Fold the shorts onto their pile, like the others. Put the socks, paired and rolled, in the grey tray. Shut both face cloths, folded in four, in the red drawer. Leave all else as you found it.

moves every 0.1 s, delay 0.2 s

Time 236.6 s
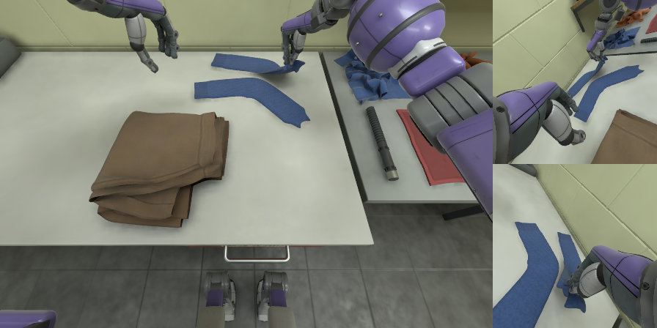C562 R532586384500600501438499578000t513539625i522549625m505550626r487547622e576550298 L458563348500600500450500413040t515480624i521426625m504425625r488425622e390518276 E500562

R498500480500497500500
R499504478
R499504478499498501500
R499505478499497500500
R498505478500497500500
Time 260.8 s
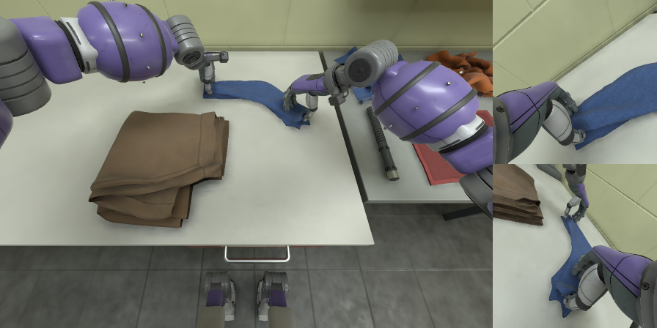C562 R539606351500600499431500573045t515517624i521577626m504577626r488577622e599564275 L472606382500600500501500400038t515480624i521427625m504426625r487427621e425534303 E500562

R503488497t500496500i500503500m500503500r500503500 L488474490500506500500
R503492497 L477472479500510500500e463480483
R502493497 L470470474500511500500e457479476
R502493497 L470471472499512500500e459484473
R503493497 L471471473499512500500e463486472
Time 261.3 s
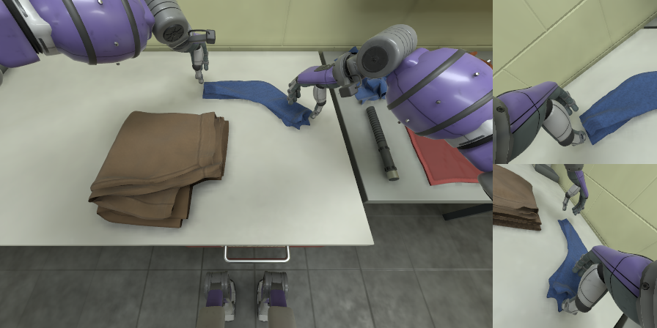C562 R541599349499600500432500573061t515509624i521585626m504585626r488585622e602561274 L468592378500600501492501400043t515482624i521424625m504424625r487424621e415527299 E500562

R503494497 L470471473499512500500e464487468
R503493497 L470471473499512500500e469488469
R502494497 L472473476500511500500
R501498498 L483485485499507500500
L494494495
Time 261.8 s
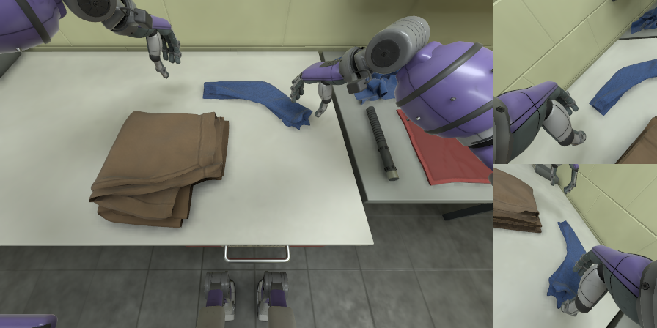C562 R543595348500600500432500573063t515508624i521585626m504585625r488586622e604559273 L452577364500600501471500404043t515482624i521424625m504424625r487424621e396519283 E500562

hold
L500500500500500500500
hold
hold
R498518497502500502500
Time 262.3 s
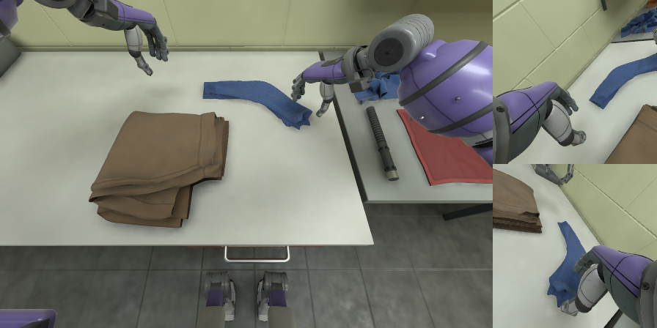C562 R543595347500600500432500573063t515508624i521585626m504585625r488586622e604559273 L447573360500600500465500406043t515482624i521424625m504424625r487424621e391518278 E500562

R496534494504500503500
R497531495503500502500
R499518498
R500513500
R500512500
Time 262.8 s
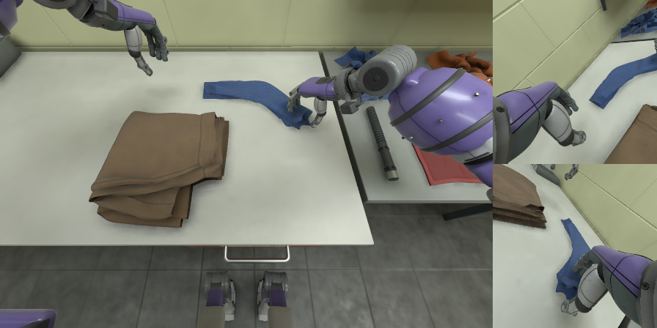C562 R541604346497600503432495573063t515508624i521586626m504586625r488586622e605563269 L447573360500600500465500406043t515482624i521424625m504424625r487424621e391518279 E500562

R500507500
hold
hold
Rt500504500i500498500m500497500r500497500
R499501501500500501500t500506500i500496500m500495500r500495500
R498501502t500506500m500495500
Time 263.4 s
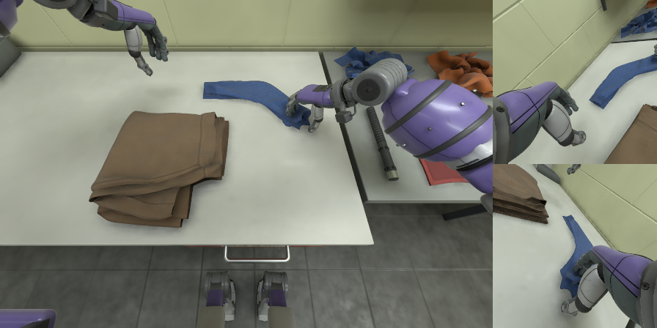C562 R542609346497600504432495573063t515508624i521586626m504586625r488586622e604565268 L447573360500600500465500406043t515482624i521424625m504424625r487424621e392518279 E500562

R498500502t500505500i500496500m500495500r500495500
R499500502501500500500t500504500i500496500m500495500r500495500
R499501502t500504500i500495500m500495500r500495500
R498501501t500504500i500495500m500495500r500495500
R498500502t500504500i500494500m500495500r500495500
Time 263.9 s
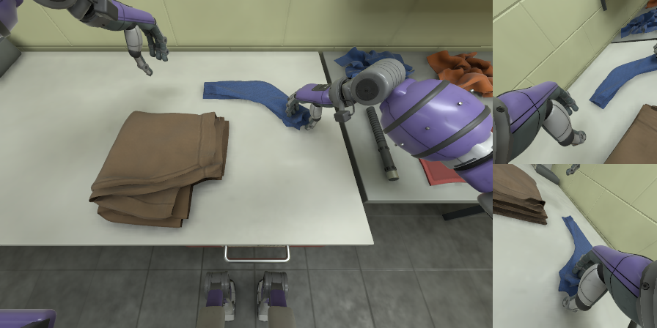C562 R541609347496600505432494573049t515515624i521580626m504578625r488579622e604565268 L447573360500600500465500406043t515482624i521424625m504424625r487424621e392518279 E500562

Rt500504500i500494500m500495500r500495500
R499501502t500504500i500494500m500495500r500495500
R499501502500500501500t500504500i500494500m500495500r500495500
R498500502t500504500i500494500m500495500r500495500
Rt500504500i500493500m500495500r500494500
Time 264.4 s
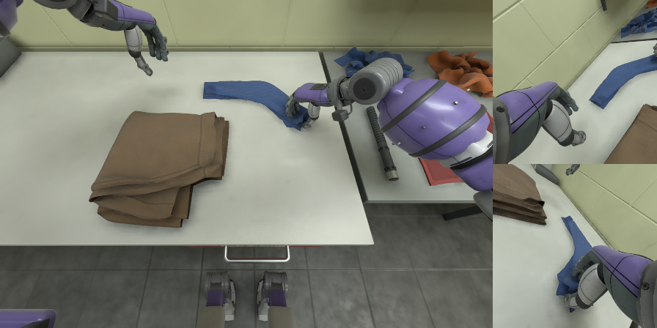C562 R540609348495600505432493573035t515521624i521571626m504571625r488571622e603566269 L447573360500600500465500406043t515482624i521424625m504424625r487424621e392518279 E500562

R498501502501500500500t500504500i500493500m500495500r500494500
R498501502t499504500i500493499m500495500r500494500
Rt499504500i500493499m500495500r500494500
R499501502t500505500i500493500m500495500r500494500
R498500502t500505500i500495500m500495500r500494500
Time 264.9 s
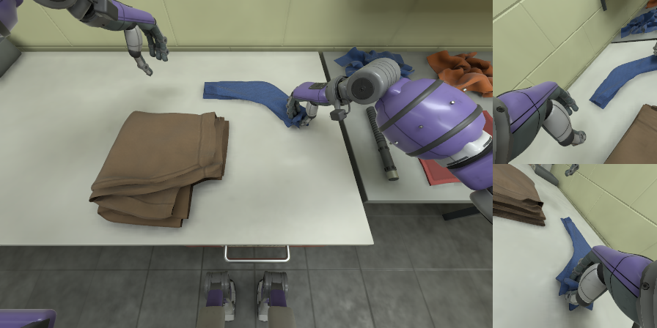C562 R539609349495600506432492573021t515526624i521562626m504563625r488562622e602566269 L447573360500600500465500406043t515482624i521424625m504424625r487424621e392518279 E500562

R498500502500500501500t500505500i500494500m500495500r500494500
Rt500505500i500494500m500495500r500494500
R500501501t500505500i500494500m500495500r500494500
Rt500506500i500493498m500495500r500494499
Rt500506500i500494498m500495500r500495499
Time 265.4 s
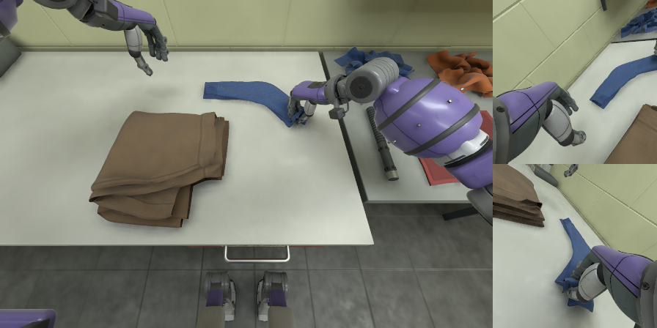C562 R538609350494600506432491573007t515533625i521554626m504555625r488553622e601566270 L447573360500600500465500406043t515482624i521424625m504424625r487424621e392518279 E500562

R500501500m500495500
Rt500504499i500499500m500495500
Rt501514496i499493498m500497499
Rt503530489i498485494m501493496
R499497501500500499500t505542479i497477488m501490493
R497491503499500499500t506545476i497474486m501488493
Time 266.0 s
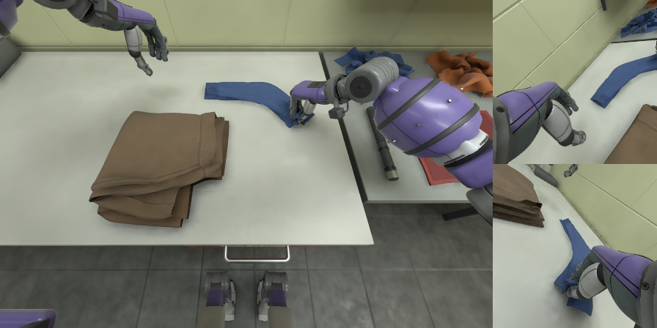C562 R538609350494600506432491573002t515533626i522550626m504550626r488547621e601566270 L447573360500600500465500406043t515482624i521424625m504424625r487424621e392518279 E500562

R496486505498500498500
R496485505
R497490503
hold
hold
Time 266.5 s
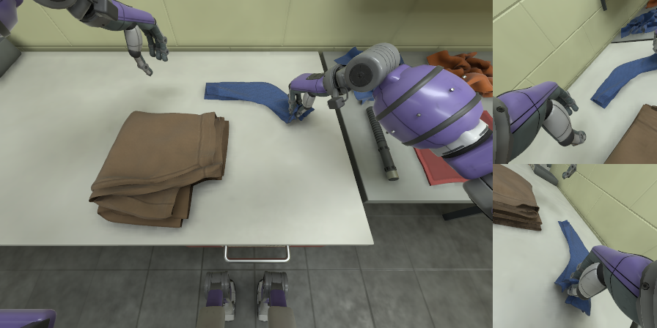C562 R537604351496600504432494573000t515535625i521551626m504551626r488547621e600565273 L447573360500600500465500406043t515482624i521424625m504424625r487424621e392518278 E500562

hold
R498496503497500497500
R496491505494500494500
R494489506493500493500
R494491505493500494500
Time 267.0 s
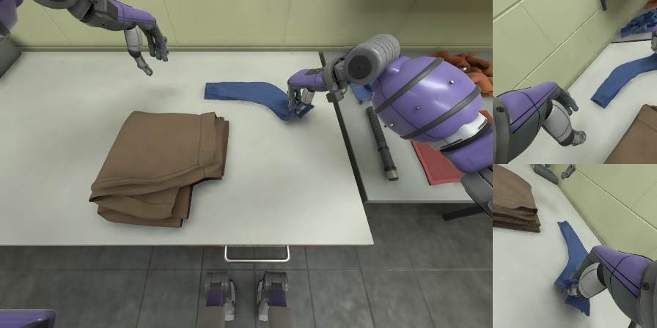C562 R536602352499600501432498573000t515535625i521550626m503551626r488547621e599564275 L447573360500600500465500406043t515482624i521424625m504424625r487424621e391518279 E500562

R493496507492500493500
R492501509492500492500
R491503510492500492500
R491504509492500492500
R492507509491500491500
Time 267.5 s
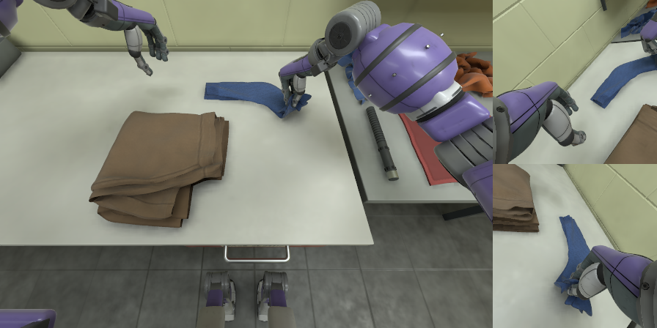C562 R533599356512598487433518572000t515535625i521550626m504550625r488547621e590560286 L447573360500600500465500406043t515482624i521424625m504424625r487424621e392518278 E500562

R493511508490500490500
R493512507490500490500
R494511506491500491500
R496507503494500494500
Rt506545476
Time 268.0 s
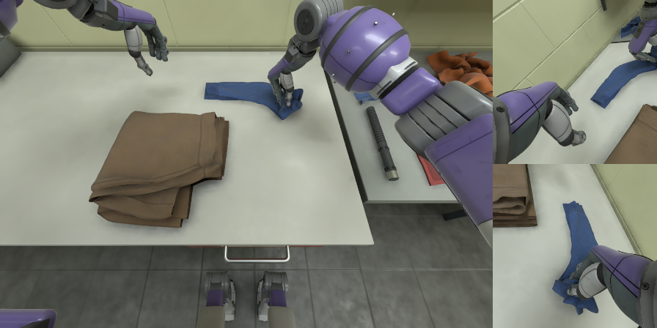C562 R529604359528591469438541567000t515535625i521550626m504550625r488547621e574555297 L447573360500600500465500406043t515482624i521424625m504424625r487424621e392518278 E500562

hold
hold
hold
hold
hold
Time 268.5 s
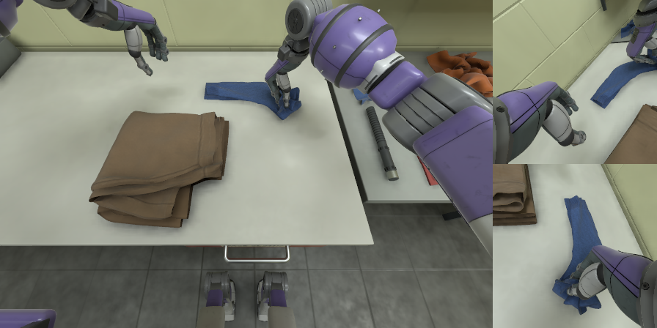C562 R529605360531589466440546565000t515535625i521550626m504550625r488547621e569554299 L447573360500600500465500406043t515482624i521424625m504424625r487424621e391518279 E500562

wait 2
R499500502502500502500
R498500503504500504500t504535484i498482491m501495496r499505501
R497501503505500505500t501508496i500504499m500511500r499518502
R497501503505500505500t500486499i500522500m500526501r499530502
R497501503505500504500t500478499i500526499m500522500r500522500
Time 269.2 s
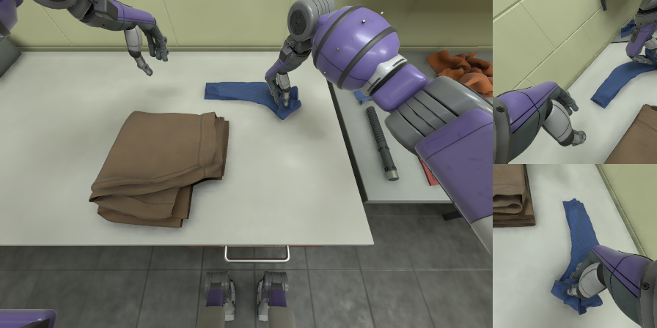C562 R528605360527591470438541567001t515536625i521551626m504551625r487550622e570555298 L447573360500600500465500406043t515482624i521424625m504424625r487424621e392518279 E500562

R497501503505500504500t500475500i500524499m501517500r501510498
R497501503505500505500t500488500i500511500r501505498
R497500504505500505500t500497500i500502500m500503500
R497501503505500505500t500501500
R497501503505500505500t500502500
